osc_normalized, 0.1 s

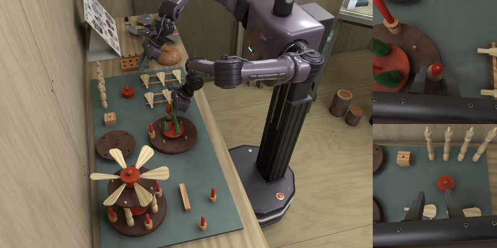R 565 -279 196, 61 1 -79, 1 -100 0, 36. L 506 -61 59, 56 -6 -82, -12 -99 -1, 26. Base. Camera 810 979 1127, -24 -65 -72, -94 35 0

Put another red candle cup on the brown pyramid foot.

[0.000, 0.000, 0.000, 0.000, 0.000, 0.000, 0.34, -0.003, -0.001, -0.014, 0.000, 0.000, 0.000, 1.00, 0.000, 0.000, 0.000]
